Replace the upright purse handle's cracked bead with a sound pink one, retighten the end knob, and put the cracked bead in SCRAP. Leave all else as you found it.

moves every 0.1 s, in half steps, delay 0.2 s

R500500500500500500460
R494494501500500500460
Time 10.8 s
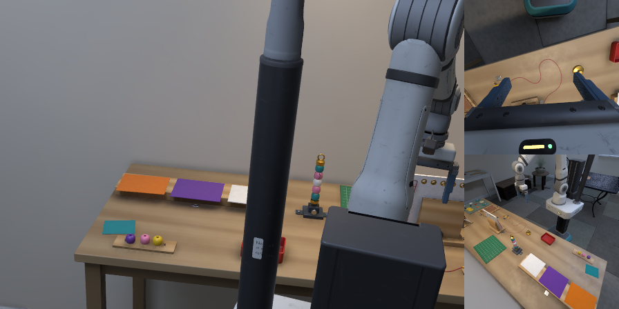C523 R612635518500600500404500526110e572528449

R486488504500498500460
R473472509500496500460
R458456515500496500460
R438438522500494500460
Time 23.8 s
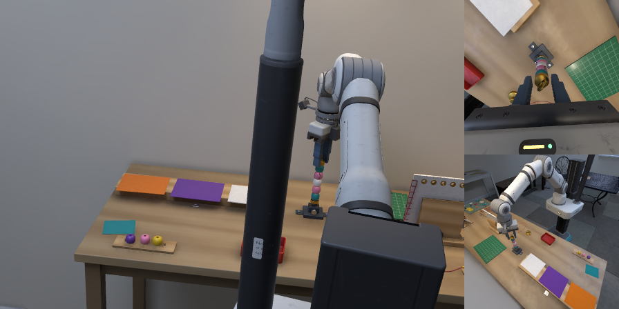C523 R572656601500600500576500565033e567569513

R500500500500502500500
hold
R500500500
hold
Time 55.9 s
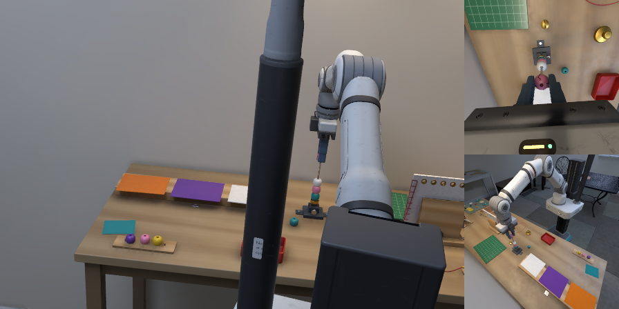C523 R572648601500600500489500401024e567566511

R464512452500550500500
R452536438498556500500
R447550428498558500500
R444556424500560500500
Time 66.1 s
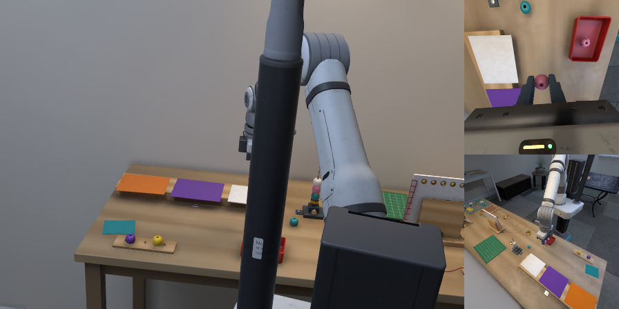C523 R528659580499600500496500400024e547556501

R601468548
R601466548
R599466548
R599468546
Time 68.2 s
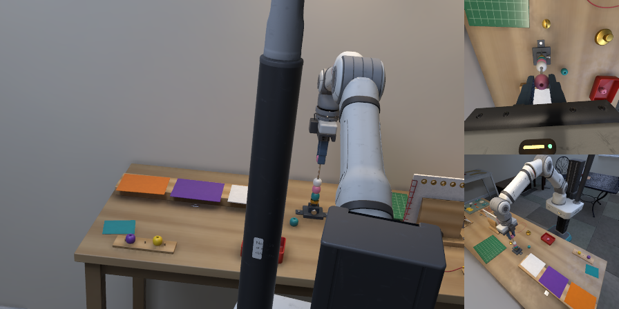C523 R572654601500600500496500400024e567568512

hold
hold
R500506500
R500516500
R500530500
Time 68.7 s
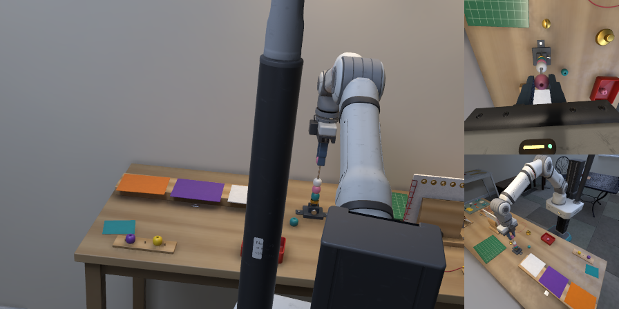C523 R572654601500600500496500400024e567568512

R500540500
R500542498
R500538500
R500528500
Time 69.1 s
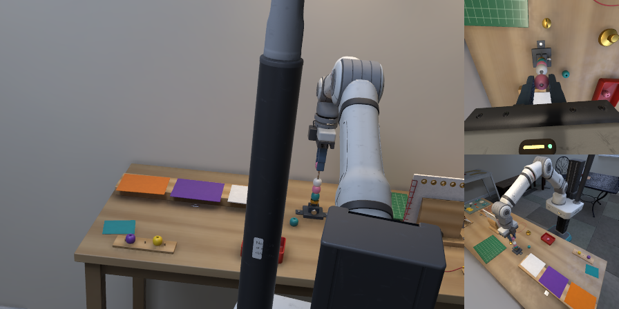C523 R572661601500600500496500400024e567571514

R500520500
hold
hold
hold
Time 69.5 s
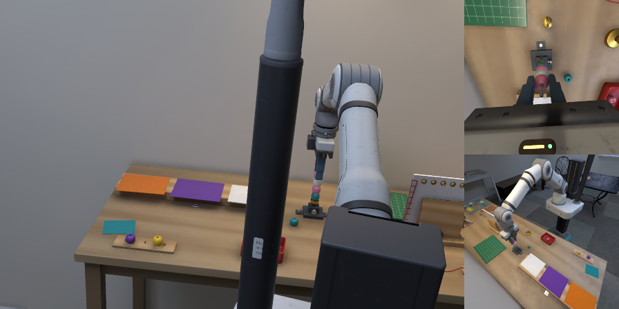C523 R572666601500600500496500400024e567572515

R500500500500500500515
hold
hold
hold
hold
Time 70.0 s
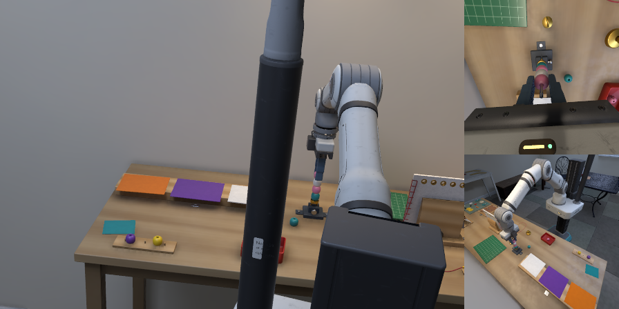C523 R572666601500600500496500400033e567572515

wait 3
R500498498
R500488498
R500474500
R500448500
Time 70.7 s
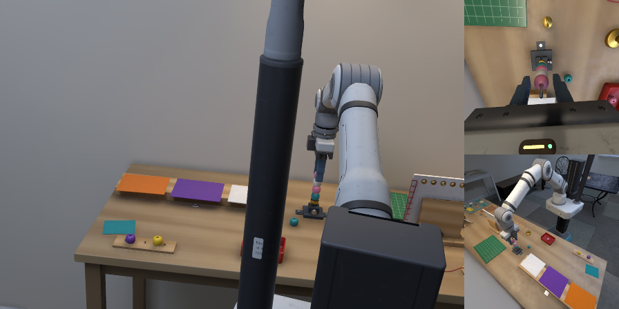C523 R572666601500600500496500400039e567572515

R498430496
R488424485
R476434471500502500500
R460456453
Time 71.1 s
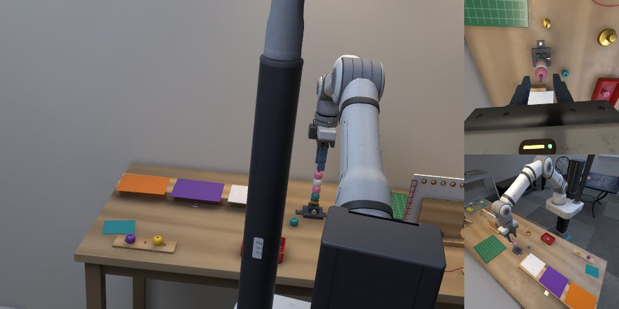C523 R571654600500600500496500400039e566567511

R448480440
R448514440500502500500
R455546449
R467580464498502500500
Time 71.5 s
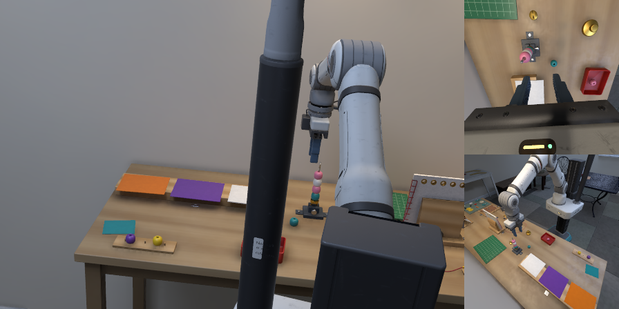C523 R562649590500600501494501400039e562556503

R476602473498502500500
R484614482
R491614489
R495604495
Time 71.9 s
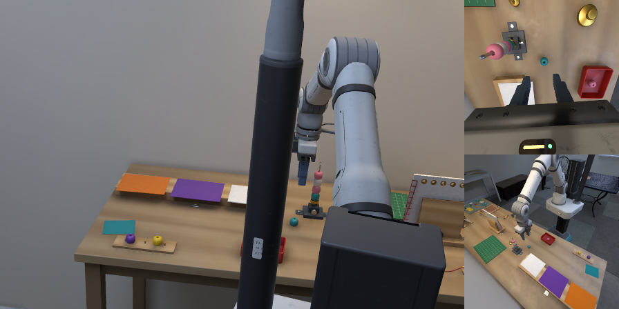C523 R557671583500600500493500400039e559559505

R498590496
R498564498
R500538500
R500516500
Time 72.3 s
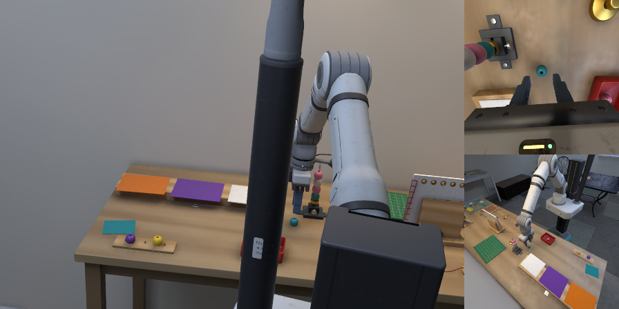C523 R556686582500600499493499400039e559567512

hold
R500500500500502500500
hold
hold
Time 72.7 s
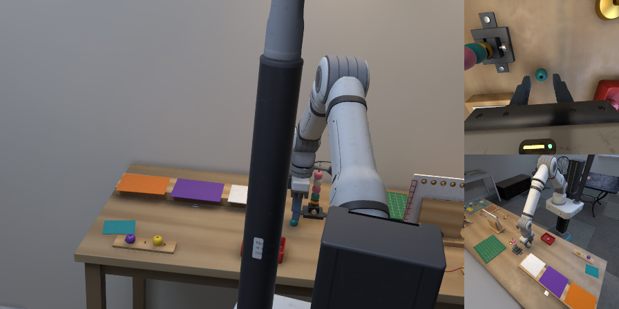C523 R556688583500600500492500400039e559568512

R500506498
R500516500
R498528500
R498532500
